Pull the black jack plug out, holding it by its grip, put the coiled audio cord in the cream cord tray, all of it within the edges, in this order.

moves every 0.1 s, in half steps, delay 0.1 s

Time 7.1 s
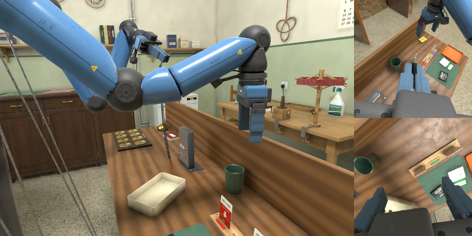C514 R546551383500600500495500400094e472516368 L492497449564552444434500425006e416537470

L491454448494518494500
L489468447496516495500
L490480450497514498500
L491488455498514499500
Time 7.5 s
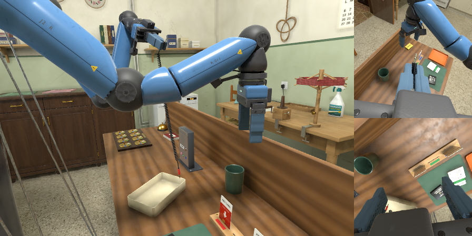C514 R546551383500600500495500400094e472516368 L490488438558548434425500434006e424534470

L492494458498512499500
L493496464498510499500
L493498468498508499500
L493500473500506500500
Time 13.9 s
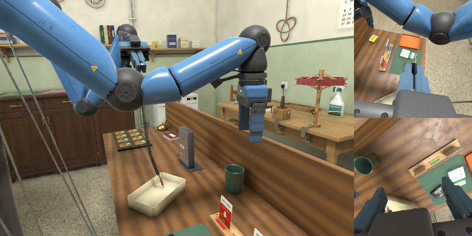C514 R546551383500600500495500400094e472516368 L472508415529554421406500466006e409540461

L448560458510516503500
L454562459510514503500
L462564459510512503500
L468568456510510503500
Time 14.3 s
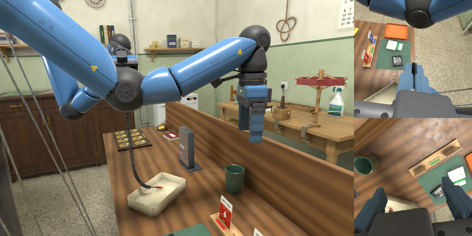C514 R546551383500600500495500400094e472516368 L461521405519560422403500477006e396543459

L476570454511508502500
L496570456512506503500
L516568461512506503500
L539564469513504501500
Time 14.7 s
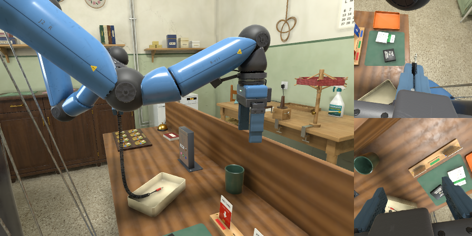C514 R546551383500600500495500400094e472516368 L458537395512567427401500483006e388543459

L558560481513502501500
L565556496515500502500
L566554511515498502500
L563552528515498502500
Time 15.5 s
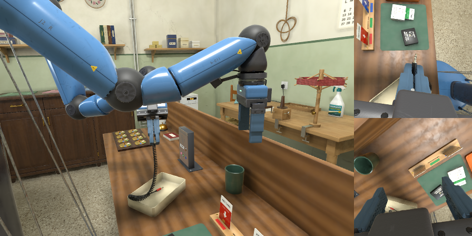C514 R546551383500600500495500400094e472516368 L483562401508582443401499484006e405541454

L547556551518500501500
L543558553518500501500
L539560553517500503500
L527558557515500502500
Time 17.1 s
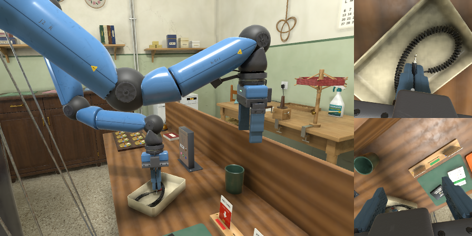C514 R546551383500600500495500400094e472516368 L478614422501598480400500493006e402542455

L498516480504502500500
L500508488
hold
hold
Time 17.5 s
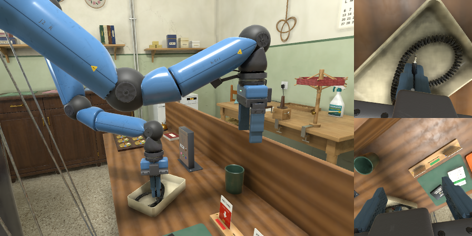C514 R546551383500600500495500400094e472516368 L478618418501598483400500494006e404541453

hold
hold
hold
hold
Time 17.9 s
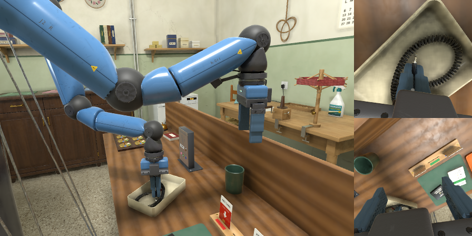C514 R546551383500600500495500400094e472516368 L478617418501598483400500494006e404541453

hold
hold
L498500499500500500513
hold
hold
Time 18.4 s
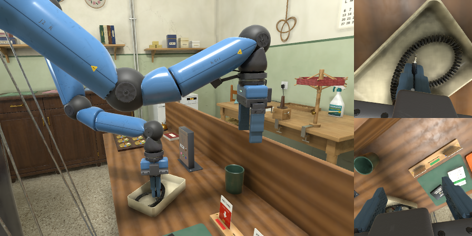C514 R546551383500600500495500400094e472516368 L478618418501598483400500494006e404541453

hold
hold
hold
L500492500
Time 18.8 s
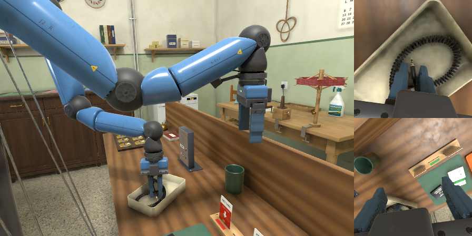C514 R546551383500600500495500400094e472516368 L478618418501598483400500494019e404541453

L502478501
L501458503
L499436506
L498420515500500500520
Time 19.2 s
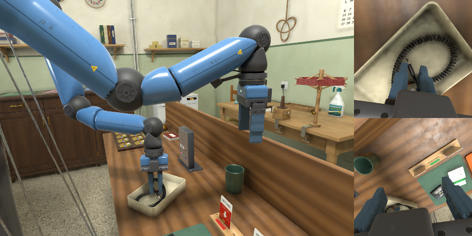C514 R546551383500600500495500400094e472516368 L478613418501598483400500494019e403541454

L498414527
L498416538500500500535
L497422540
L499436534502500501538
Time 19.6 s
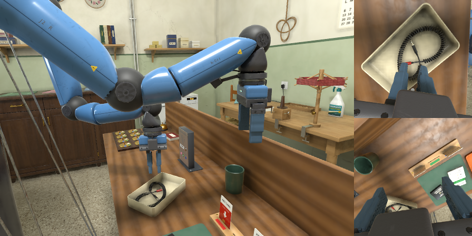C514 R546551383500600500495500400094e472516368 L478594424502598482400501494022e400542456

L500456523
L499474513
hold
hold
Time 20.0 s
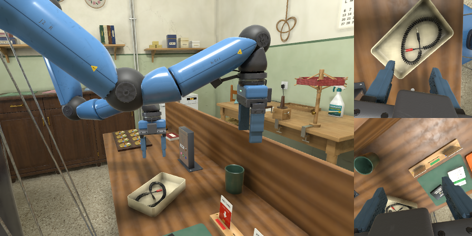C514 R546551383500600500495500400094e472516368 L477584429501599483400500494060e400542456

hold
hold
hold
hold
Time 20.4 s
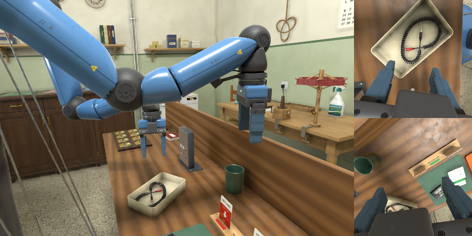C514 R546551383500600500495500400094e472516368 L477584429501599483400500494060e400542456

hold
hold
hold
hold
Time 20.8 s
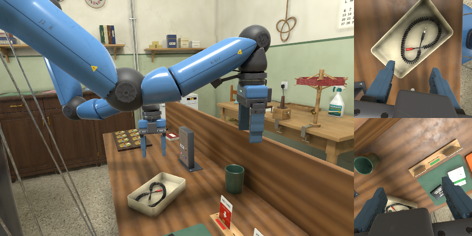C514 R546551383500600500495500400094e472516368 L477584429501599483400500494060e400542456

hold
hold
hold
hold
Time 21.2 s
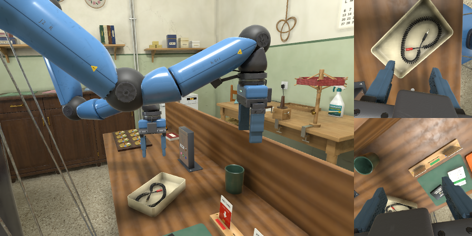C514 R546551383500600500495500400094e472516368 L477584429501599483400500494060e400542456

hold
hold
hold
hold
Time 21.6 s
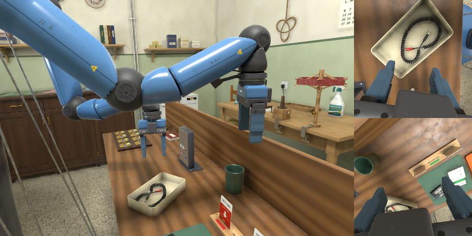C514 R546551383500600500495500400094e472516368 L477584429501599483400500494060e400542456

hold
hold
hold
hold
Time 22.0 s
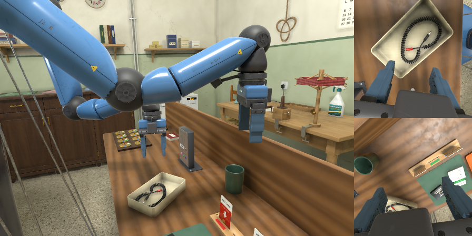C514 R546551383500600500495500400094e472516368 L477584429501599483400500494060e400542456

hold
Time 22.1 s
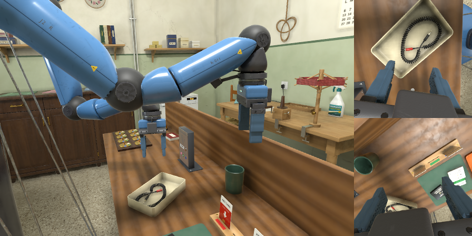C514 R546551383500600500495500400094e472516368 L477584429501599483400500494060e400542456

hold
hold
hold
hold
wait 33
done
